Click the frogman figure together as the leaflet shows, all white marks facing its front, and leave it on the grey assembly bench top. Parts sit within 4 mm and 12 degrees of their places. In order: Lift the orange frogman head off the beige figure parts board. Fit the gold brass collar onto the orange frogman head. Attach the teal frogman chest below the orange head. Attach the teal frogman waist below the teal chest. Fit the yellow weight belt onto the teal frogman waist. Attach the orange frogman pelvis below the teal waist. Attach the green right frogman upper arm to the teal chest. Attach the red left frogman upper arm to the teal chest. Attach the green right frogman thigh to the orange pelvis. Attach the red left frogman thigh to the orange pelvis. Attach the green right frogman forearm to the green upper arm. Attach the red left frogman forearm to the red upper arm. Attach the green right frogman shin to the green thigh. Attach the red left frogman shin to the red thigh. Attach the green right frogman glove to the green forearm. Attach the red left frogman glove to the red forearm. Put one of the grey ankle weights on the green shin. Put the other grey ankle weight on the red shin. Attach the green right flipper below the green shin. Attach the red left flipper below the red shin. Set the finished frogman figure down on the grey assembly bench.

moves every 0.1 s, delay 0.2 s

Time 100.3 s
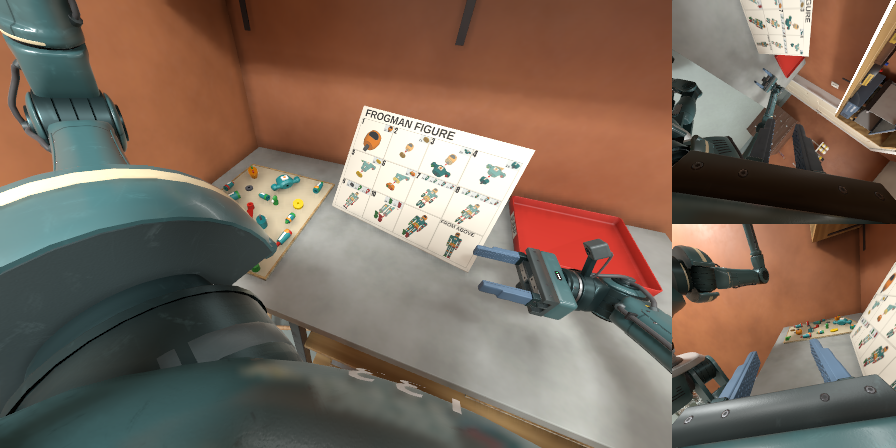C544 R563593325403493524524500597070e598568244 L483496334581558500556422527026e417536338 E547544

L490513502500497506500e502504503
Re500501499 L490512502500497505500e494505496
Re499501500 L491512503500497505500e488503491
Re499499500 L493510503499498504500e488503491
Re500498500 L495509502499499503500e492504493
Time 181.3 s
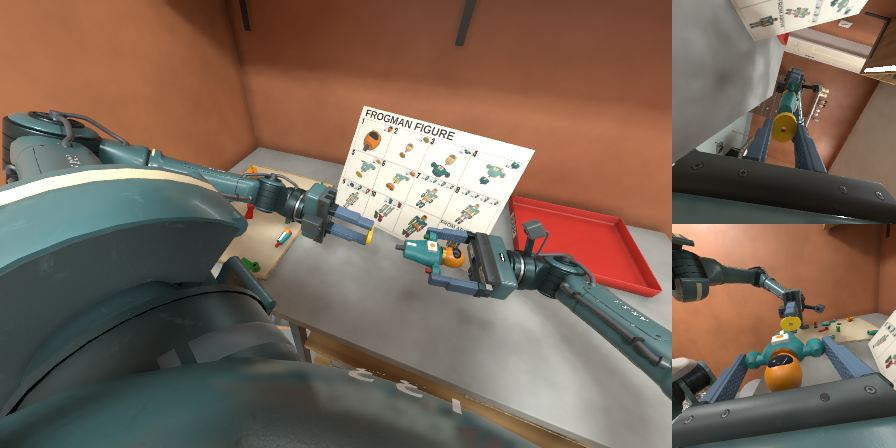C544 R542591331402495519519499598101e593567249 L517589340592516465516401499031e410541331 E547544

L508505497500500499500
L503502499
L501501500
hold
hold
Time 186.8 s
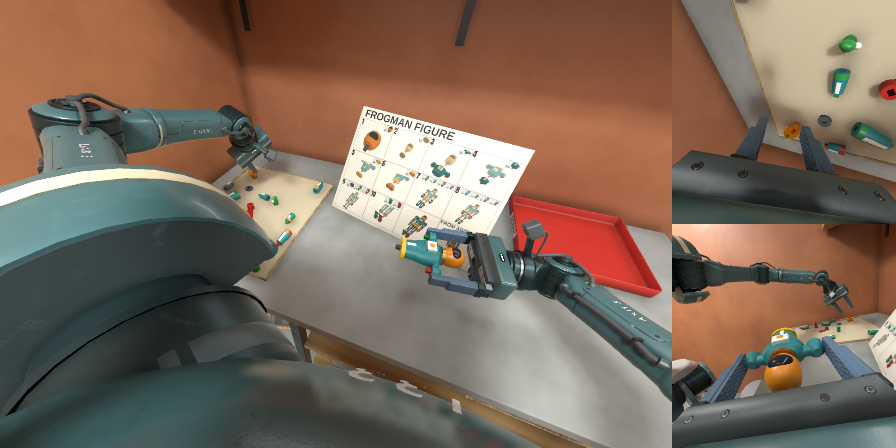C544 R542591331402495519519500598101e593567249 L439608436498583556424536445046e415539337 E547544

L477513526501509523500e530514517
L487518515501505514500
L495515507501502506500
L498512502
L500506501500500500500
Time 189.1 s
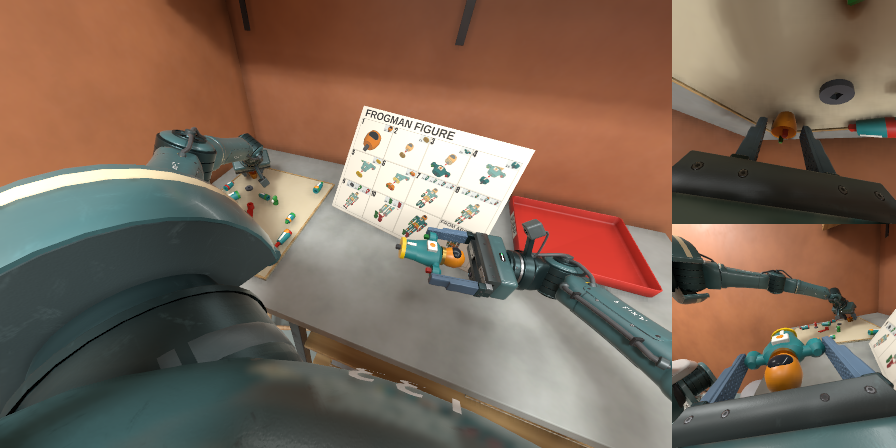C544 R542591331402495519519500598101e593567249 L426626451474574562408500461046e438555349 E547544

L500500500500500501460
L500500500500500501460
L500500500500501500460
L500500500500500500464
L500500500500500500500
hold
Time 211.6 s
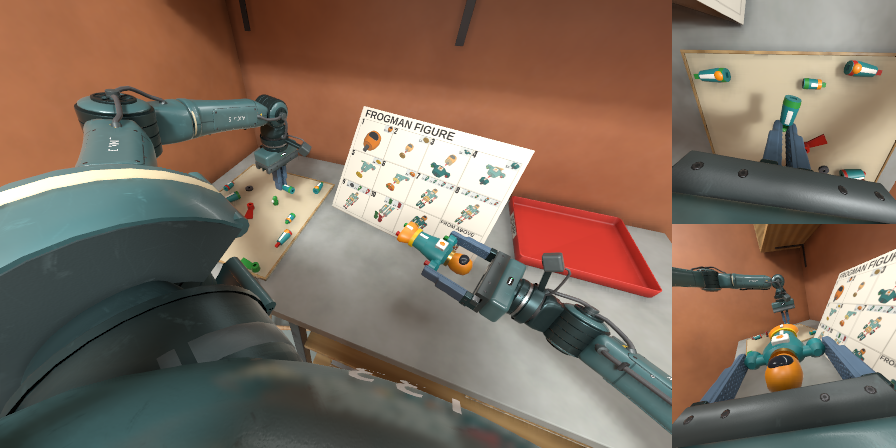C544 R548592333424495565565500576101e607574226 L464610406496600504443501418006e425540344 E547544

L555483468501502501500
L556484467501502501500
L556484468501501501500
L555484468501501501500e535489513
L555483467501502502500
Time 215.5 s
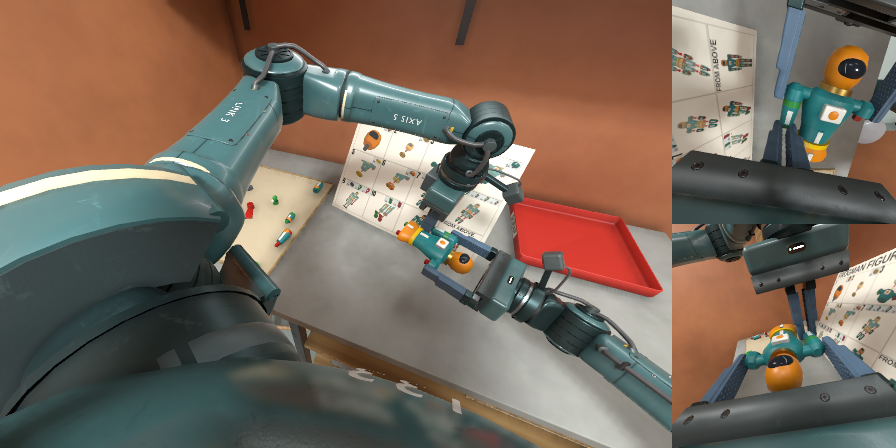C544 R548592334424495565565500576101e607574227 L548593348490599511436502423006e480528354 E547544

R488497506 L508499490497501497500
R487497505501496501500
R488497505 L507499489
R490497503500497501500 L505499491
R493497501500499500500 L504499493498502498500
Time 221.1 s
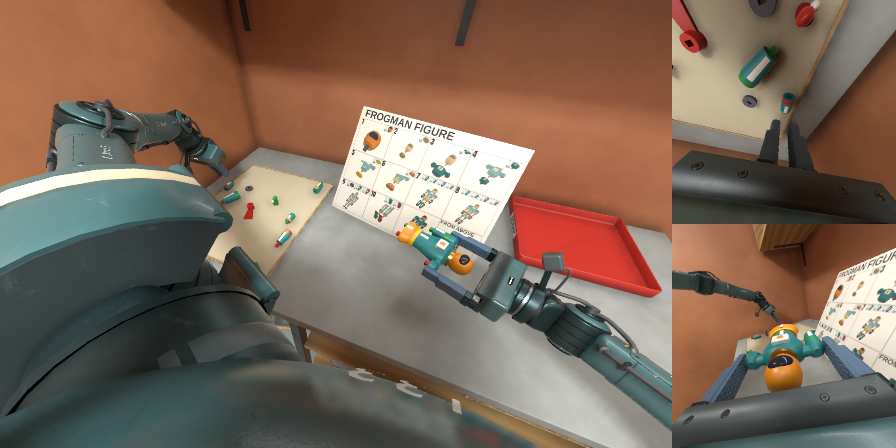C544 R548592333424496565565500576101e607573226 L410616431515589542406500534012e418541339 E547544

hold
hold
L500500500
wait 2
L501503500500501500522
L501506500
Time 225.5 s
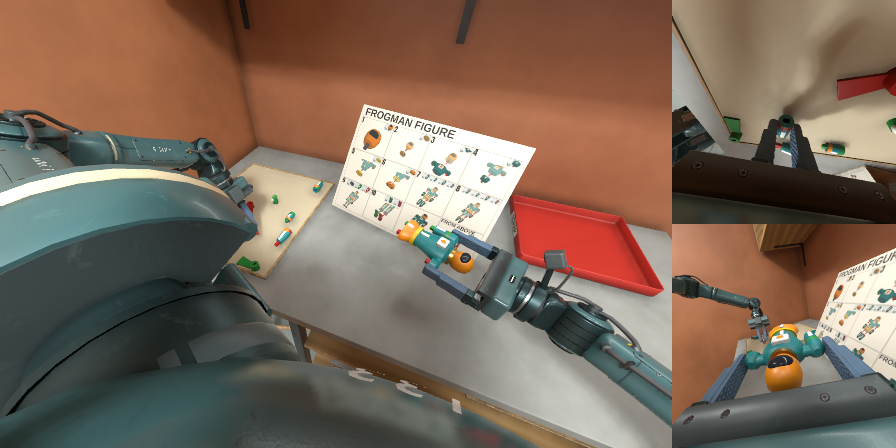C544 R548591333424496565565500576101e608572227 L444623376539589478549500587019e404539325 E547544

L500501500
hold
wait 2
L500500500500500500513
hold
hold
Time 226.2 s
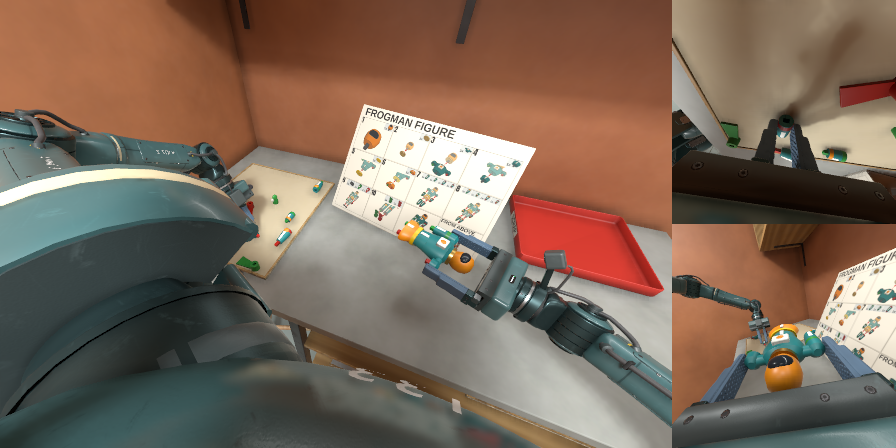C544 R548591333424496565565500576101e608572226 L444626376539589478549500587019e405540326 E547544

hold
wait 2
L500498500
L500494500
L500488500501500501500
L501482499502500503500
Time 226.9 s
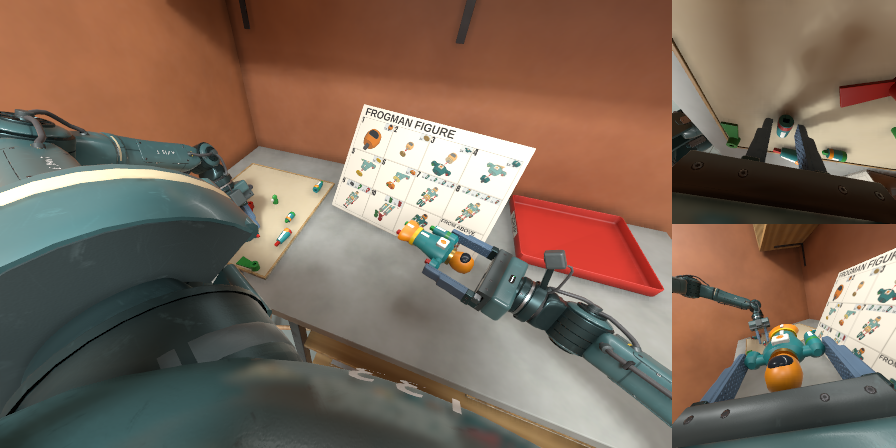C544 R548591333424496565565500576101e608572226 L444626376539589478549500587032e405540326 E547544

L504483497505500510500
L508489494510500519500e491495489
L510495493514501525500e495495493
L511499494516501527500e501495501
L509501496514500523500
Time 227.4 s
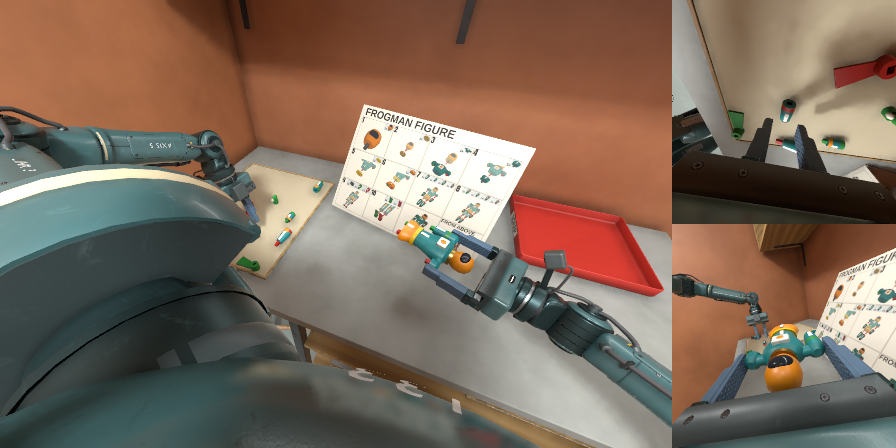C544 R548591333424496565565500576101e608572227 L445619375529594483549501587032e402538321 E547544

L507501497509499515500
L503500499505499508500
hold
L500500500
hold
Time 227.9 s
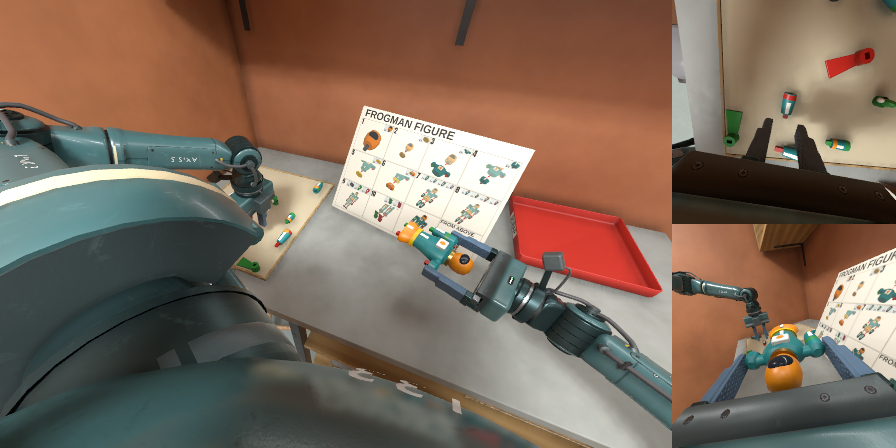C544 R548592333424496565565500576101e607573227 L450619373491600505549500587032e403537323 E547544

hold
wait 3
L500503500500500500494
L500506500
L500511501
L500516501500499501500
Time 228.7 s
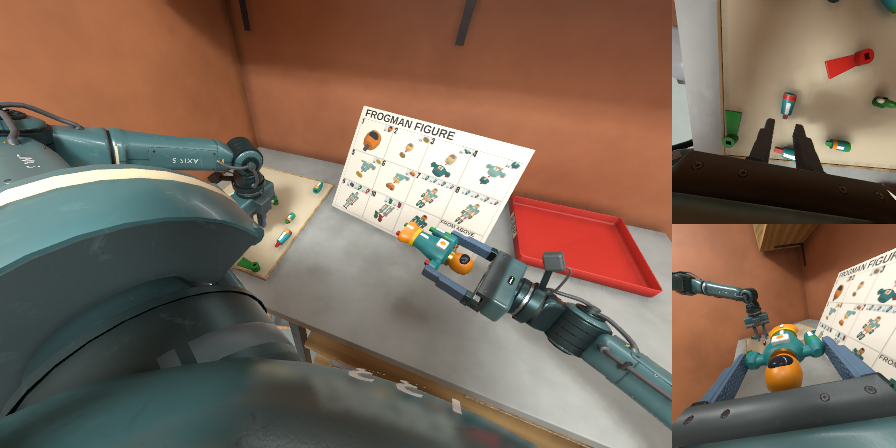C544 R548592333424496565565500576101e607573227 L450619373491599505549500587026e403537323 E547544

L500517500
L500515500
L499511500
L500508500
hold
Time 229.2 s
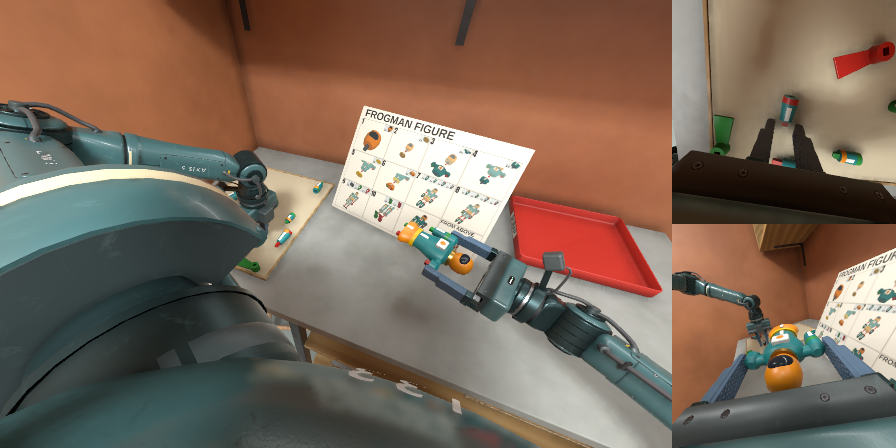C544 R548592333424496565565500576101e607573227 L450628373490599505548500588026e406538326 E547544

hold
hold
L500500500500500500474
hold
hold
hold
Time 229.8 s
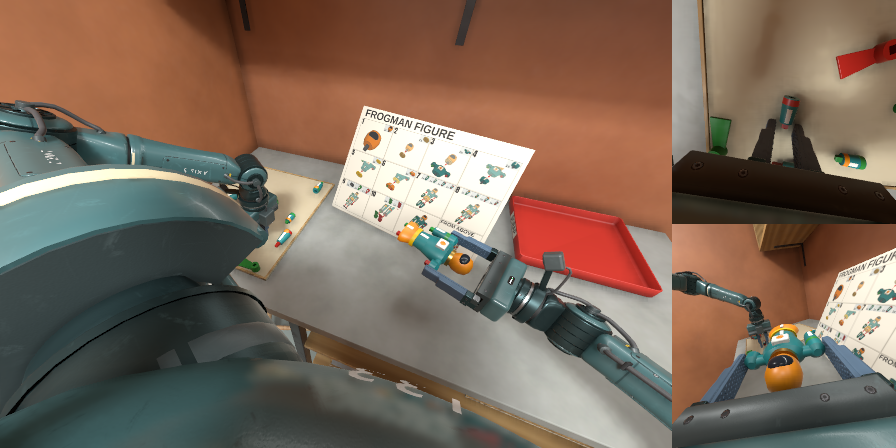C544 R548592333424496565565500576101e607573227 L450629373490599505548500588019e406538327 E547544

hold
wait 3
L500495500
L500489500
L502479499500503500500
L506471497499508500500
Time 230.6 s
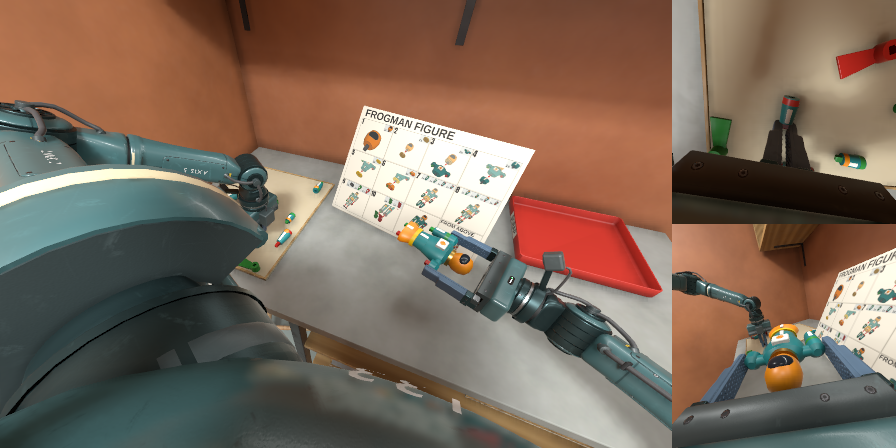C544 R548592333424496565565500576101e607573227 L450629373490599505548500588006e406538327 E547544

L513473492498519500500
L520479488497531500500
L525484485496540501500
L529487483495544501500e505504508
L530488482495545501500e507505509
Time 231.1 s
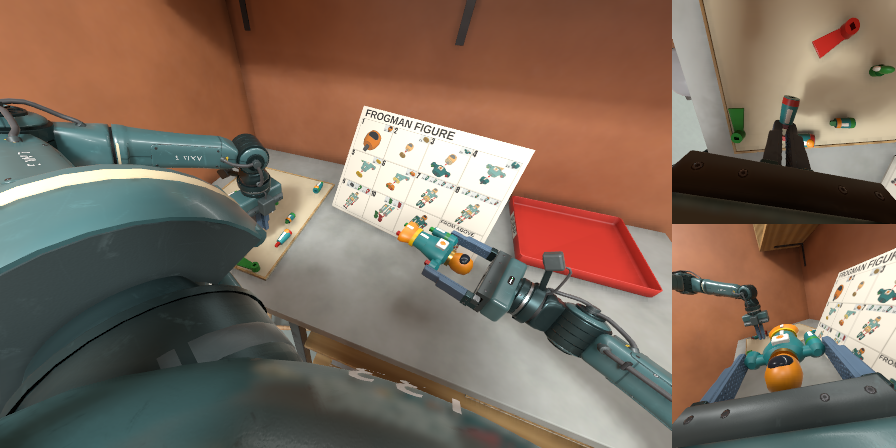C544 R548592333424496565565500576101e607573227 L455616370491599506570502571006e404536324 E547544

L530488483496546501500
L530488483496546500500
L530488483496546500500
L530488483497546500500
L530488483497545500500
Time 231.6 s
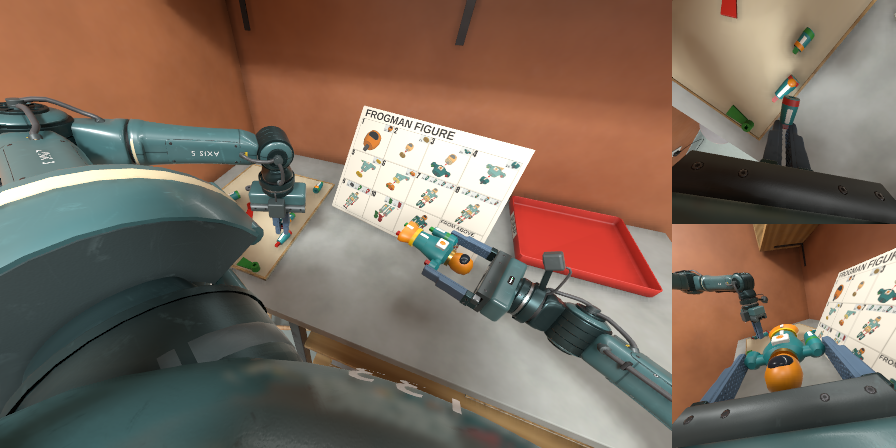C544 R548592333424496565565500576101e607573227 L471609361493600504600507496006e408538329 E547544

L530488482497545501500
L530488483497546501500
L530488483497547500500
L530488483497546500500
L532487482497546500500e526500519
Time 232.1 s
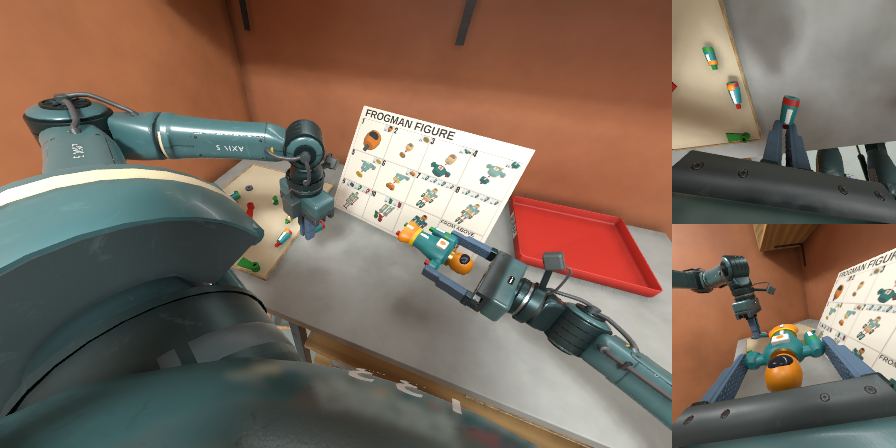C544 R548592333424496565565500576101e607573227 L487603352495600504563506422006e416539338 E547544

L535486482498546500500e531498520
L542484482498546500500e542498523
L548484483498545500500e550498523
L550485483498541500500e554497520
R500499500 L547489484499534500500e551498514
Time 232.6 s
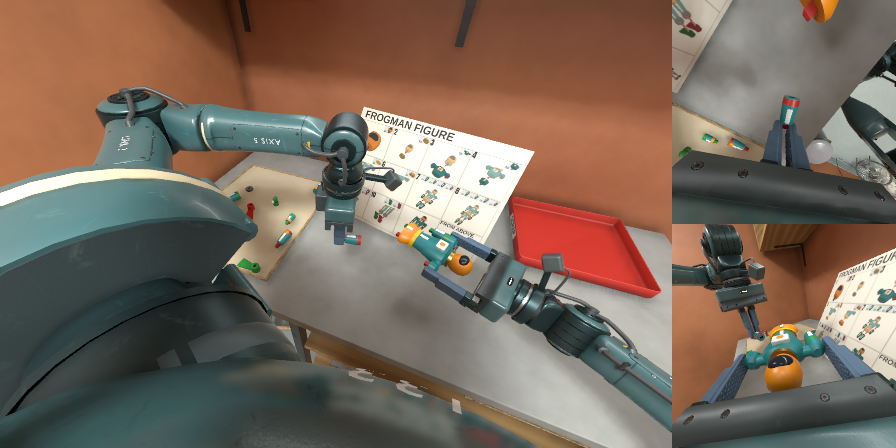C544 R548592333424496565565500576101e607573227 L506596343497600503482503402006e433540348 E547544

L538497485500523499500e543499509
L528504488500512499500
L517506492
L509505496
L503503498500500500500
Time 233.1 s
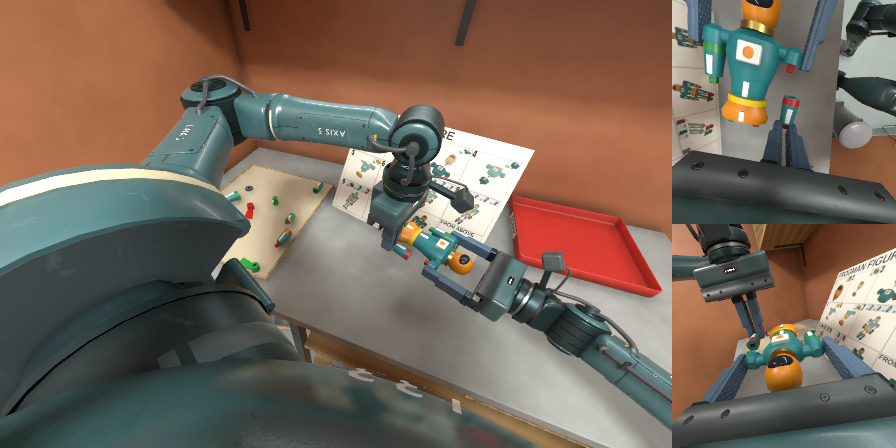C544 R548592333424496565565500576101e607573227 L528592335499600503435501424006e457539355 E547544

hold
hold
hold
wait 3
L503499501499500499500
L505499501498501498500
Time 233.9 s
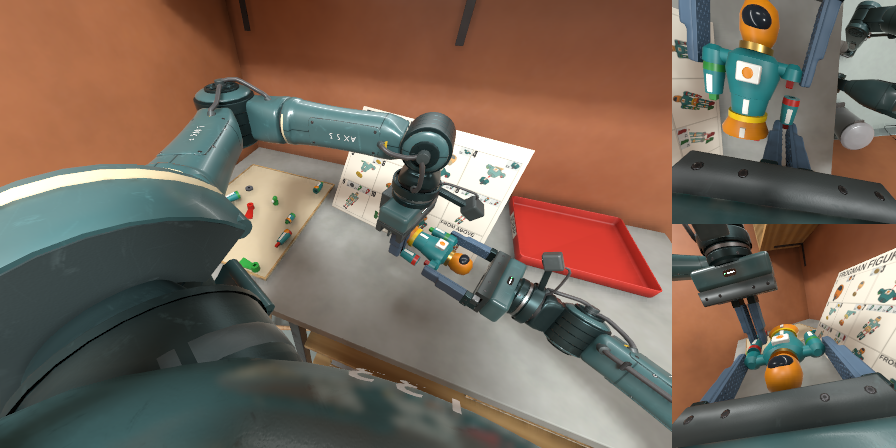C544 R548592333424496565565500576101e607573227 L530593334499600503434501425006e460540355 E547544

L506499500
L505500500
L504500500
L502500499
L502500498
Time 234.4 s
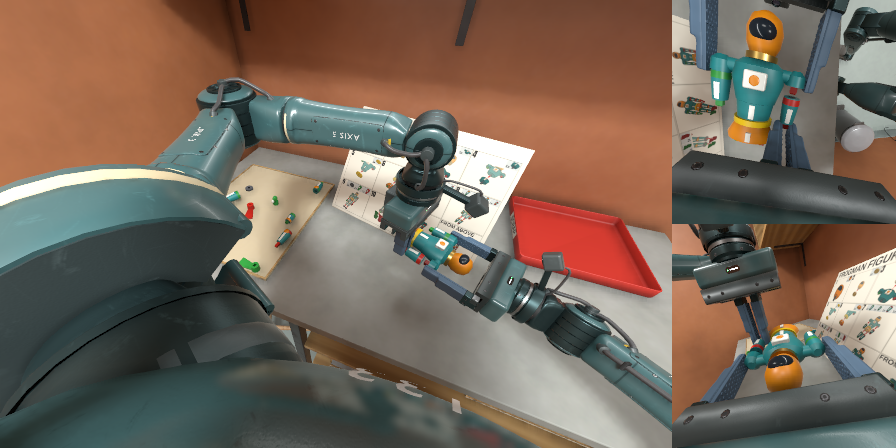C544 R548592333424496565565500576101e607573227 L532593334501600501434501425006e461540356 E547544

L503500497
L504500496
L504500496
hold
L501500500
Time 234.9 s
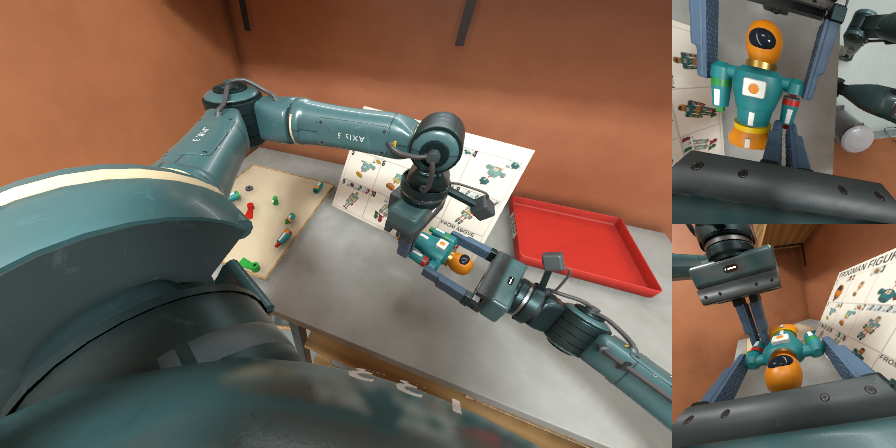C544 R548592333424496565565500576101e607573227 L534593332500600501434501425006e463540356 E547544

hold
hold
R498500501500501500500 L502500498
R496499503500502500500 L505500496500500499500
R495499505500502500500 L507500494499500498500
R492498507500503500500 L507500493
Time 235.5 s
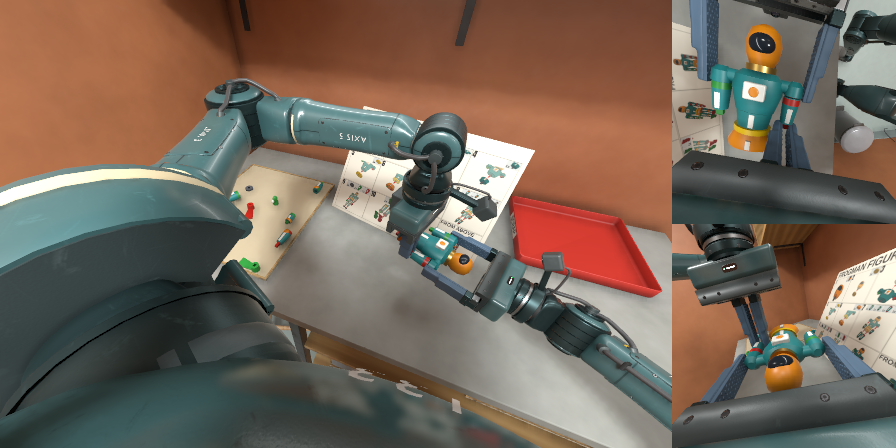C544 R548592333424496565565500576101e607573227 L535593332500600501434501425006e464540356 E547544

R490498508500504501500 L507500492497501497500
R490498509 L508500491
R490497509500504500500
R490497508
R492497506500502500500 L505499493498501497500
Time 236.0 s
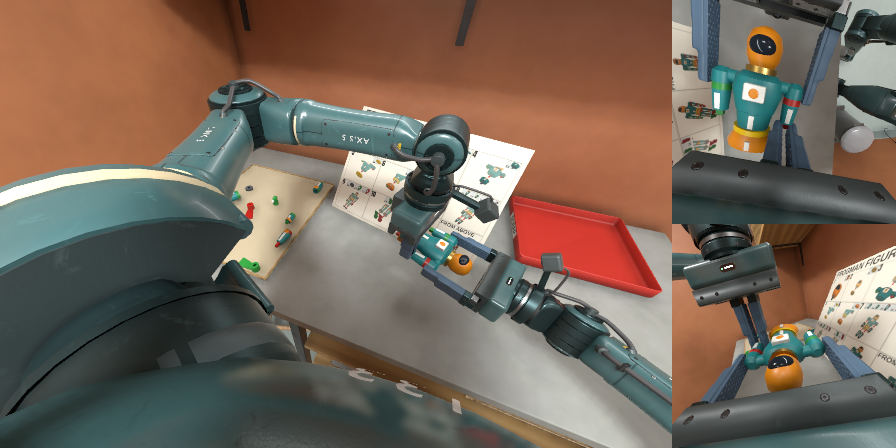C544 R548593334425496566566501575102e607573226 L535594332500600502434501425006e465540356 E547544

R494497503501501501500 L503499495498501498500
R496498502501500501500 L501498497499501499500
R498498500 L500499499
R500499499500499500500 L499499501
L498500501
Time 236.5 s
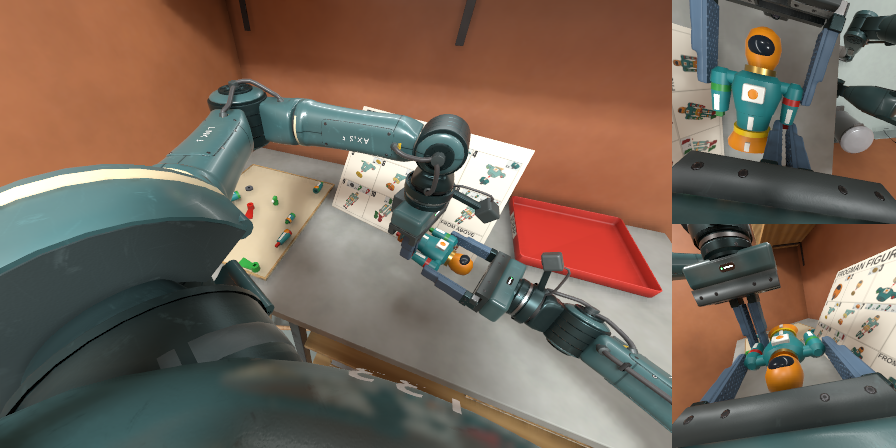C544 R548592333425496565566501576101e607573226 L535593332500600502434501425006e464540356 E547544

hold
L499500501
hold
hold
R501500499501499500510
hold
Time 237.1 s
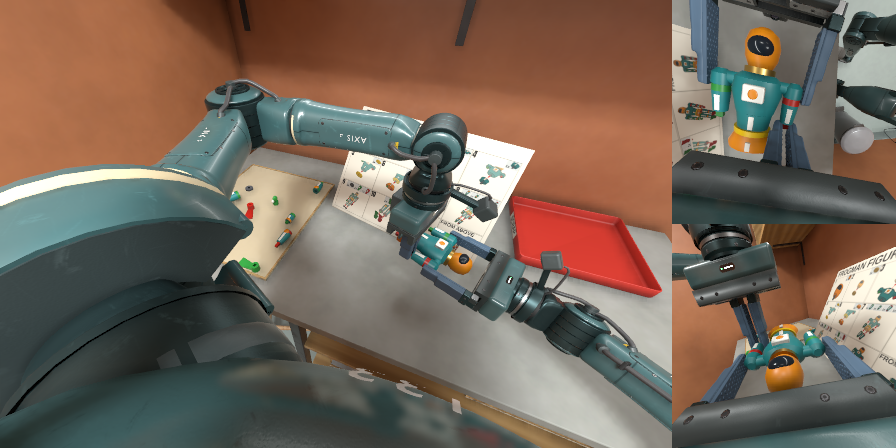C544 R547592333424496565565501576101e607573227 L535593332501600501434501425006e463540356 E547544

R501500499
hold
R499500500
R498500502500500501500
R495500504
R492499506501500501500
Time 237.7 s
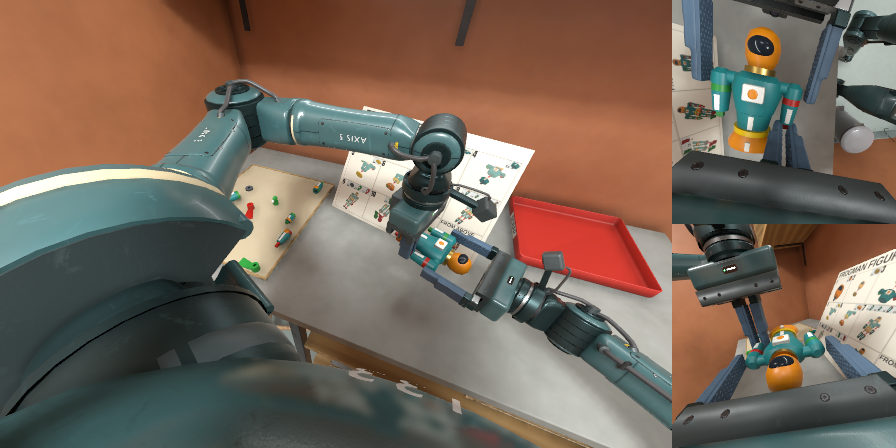C544 R548592333424496565565500576110e607573227 L535593332501600501433501425006e463540356 E547544

R491499507501499501500 L500499500
R492499507501499501500
R494499506
R496500504
R498500502
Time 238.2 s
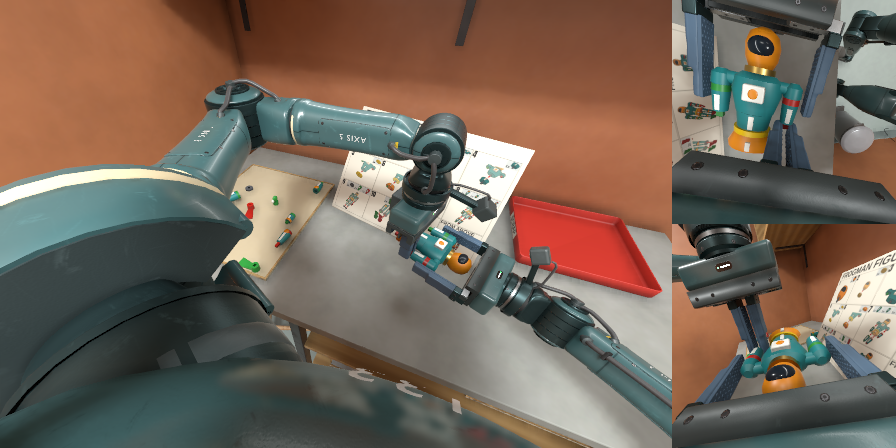C544 R544592336423494564564500577110e604574230 L535593332501600501433501425006e463540356 E547544

hold
hold
R499499500500500500460
R499500500500500500460
R499500501500500500460
R499500501500500500490
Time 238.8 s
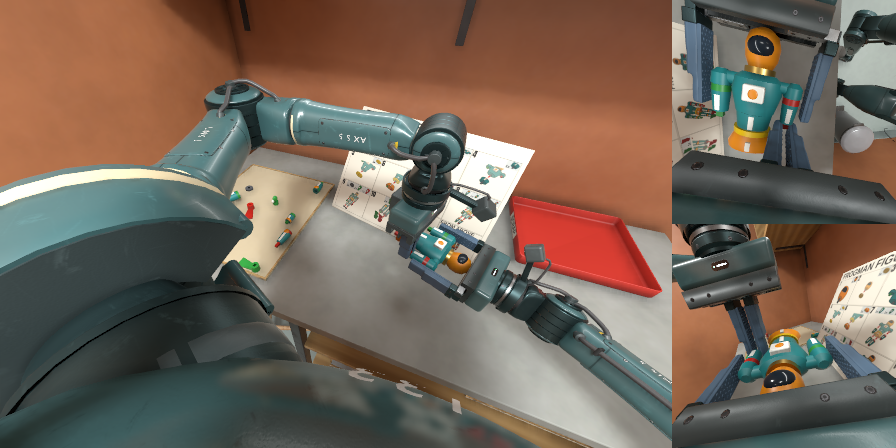C544 R543592337424493564564500577107e604575231 L534593332500600501434501425006e463540356 E547544

R499500500500500500490
R499500500500500500490
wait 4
L501499500500500500510
L501499500500500500506
L500500500
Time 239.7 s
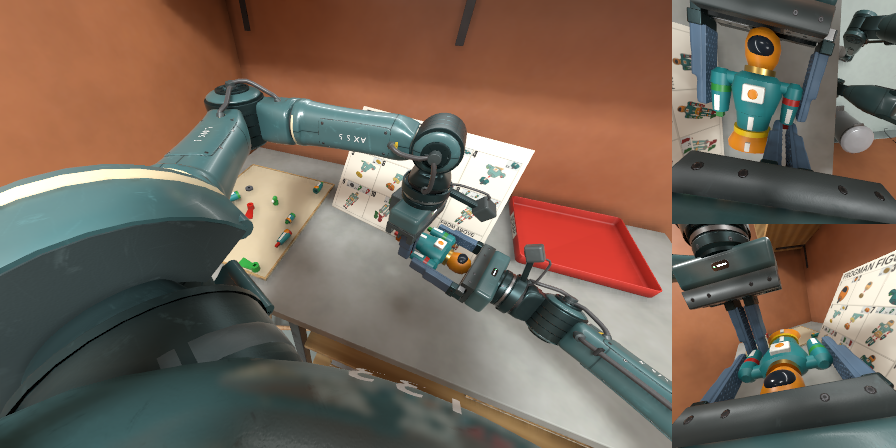C544 R543592337423493564564500577101e604575231 L534593332500600501434501425006e463540356 E547544

R499499500
L499498500
L499495500
L499489500
L497481500
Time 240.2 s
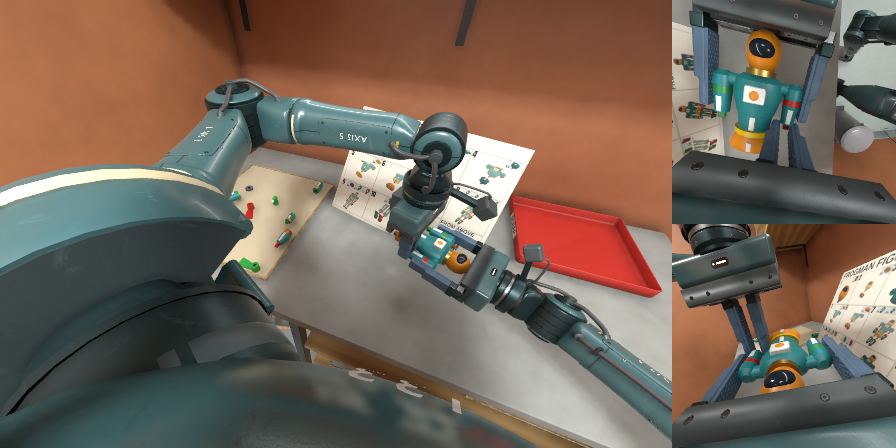C544 R543592337423494564564500577101e604575231 L534593332500600501434501425012e463540356 E547544

L489480505500497500500
L478485513500493499500
L466496521500489499500
L455505529501486499500
L449511532501484499500
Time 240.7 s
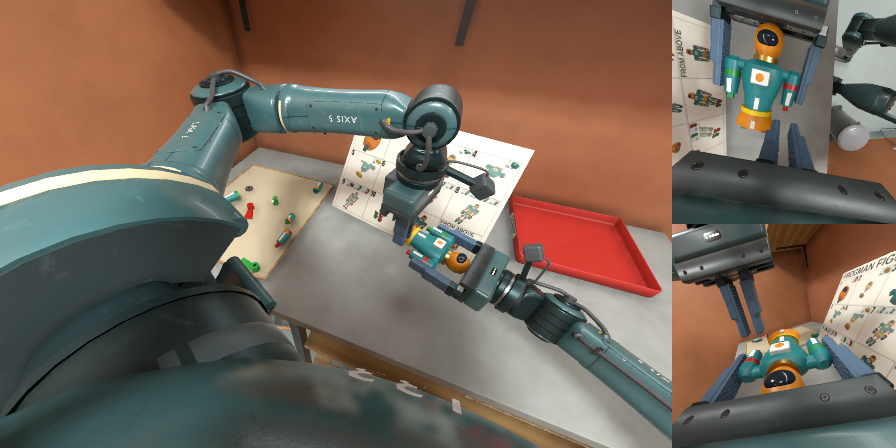C544 R543592337423493564564500577101e603575231 L530585335501600501437502422012e457537355 E547544

L446512534500483499500
L447512534500483499500
L447513535500482499500
L447513534500482498500
L446513535501482498500
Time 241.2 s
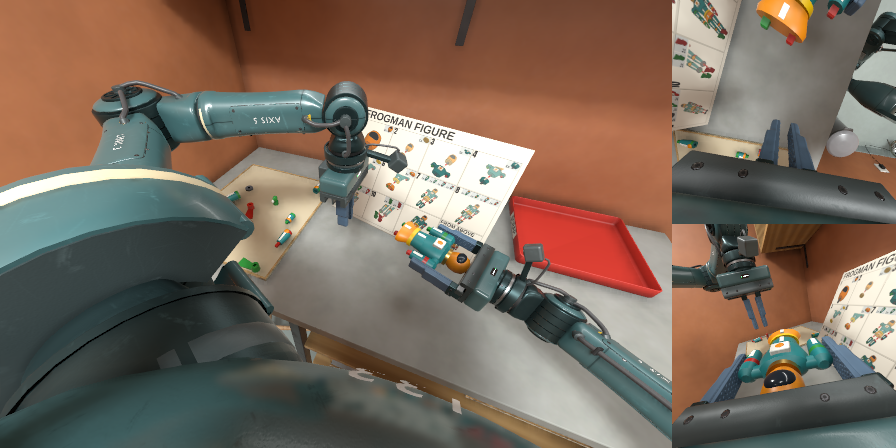C544 R543592337423493564564500577101e604575231 L503590352503600503462503407012e427539345 E547544

L447512534501483499500e468498471
L448512534500483499500e475500475
L448512534500483498500e479501478
L447513534500483498500e484500481
L447513535500483498500
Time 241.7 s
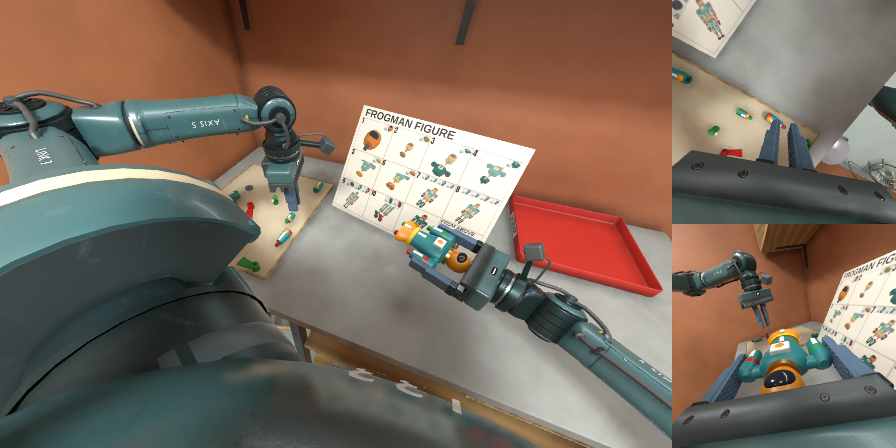C544 R543591337423494564564500577101e604574231 L475596370505600504494504400012e408537329 E547544

L447513535500482498500
L447512534500482499500
L447512534500483499500
L448512535500483498500e503503506
L447513535500483498500e507504510
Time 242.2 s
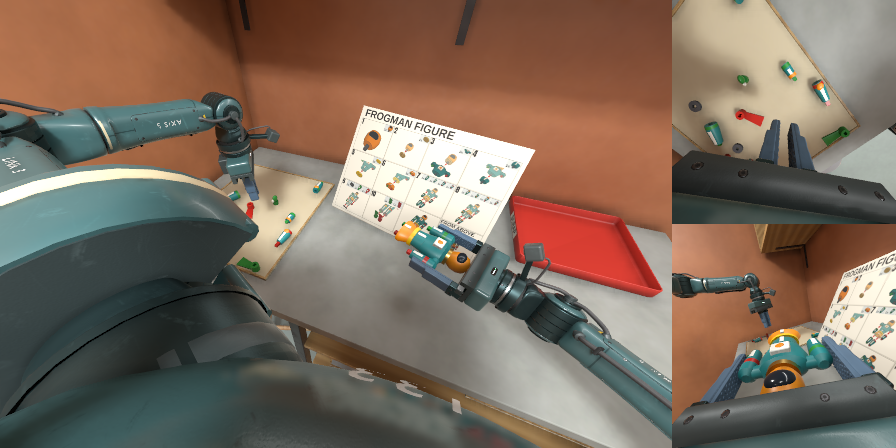C544 R543591337423493564564500577101e604575231 L446603388507600505527503404012e402537322 E547544

L450513534500484498500e512503516
L452514532500484499500e518503521
L462517526500487499500e520504522
L475521517500492499500
L488520509500496500500
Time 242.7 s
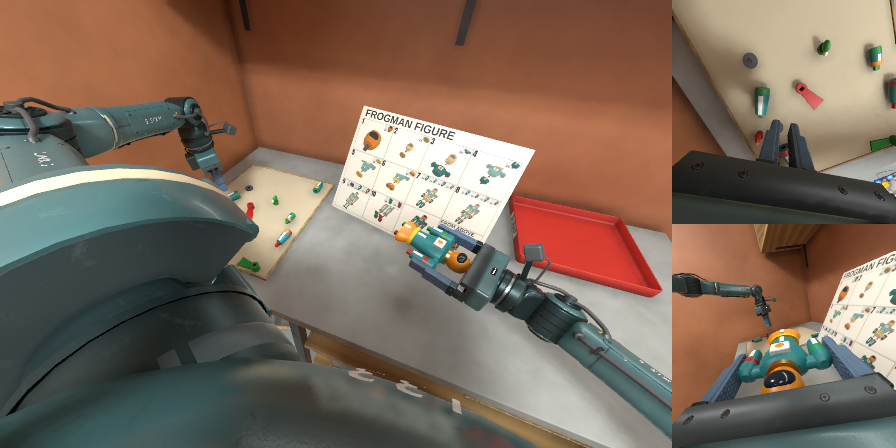C544 R543591337423494564564500577101e604575231 L418610405509599506555500416012e408539329 E547544

L496514504
L500508502
hold
L501501500501500500500
hold
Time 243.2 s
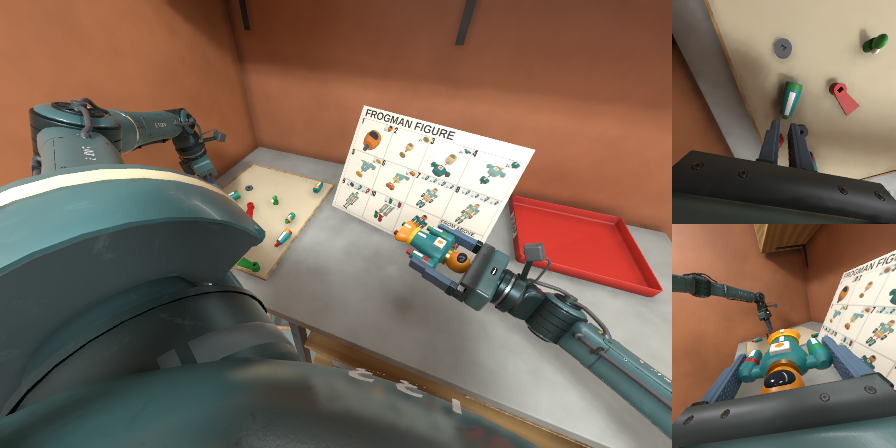C544 R543591337423493564564500577101e604575231 L410618410509599507561500421012e414540336 E547544

hold
hold
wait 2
L500502500500500500507
L500506499500501500500
L500512499500502500500
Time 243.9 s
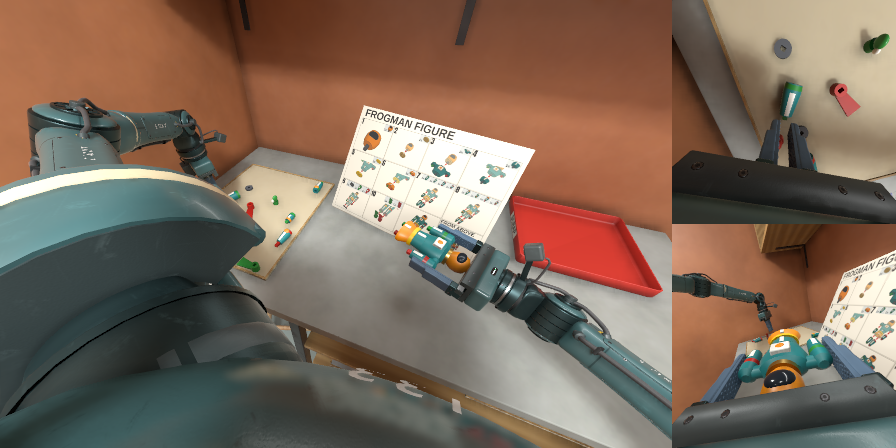C544 R543591337423493564564500577101e604575231 L411619410509599508561500421012e414540335 E547544

L500516499500502500500
L500517500
L500515500
L500511500
L499508499
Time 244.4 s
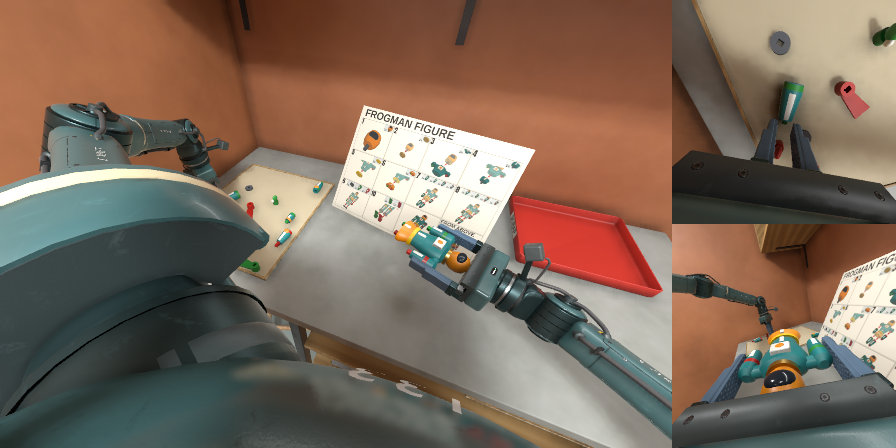C544 R543591337423493564564500577101e604575231 L411625410510599507559500420019e416542338 E547544

hold
L500501500
hold
hold
hold
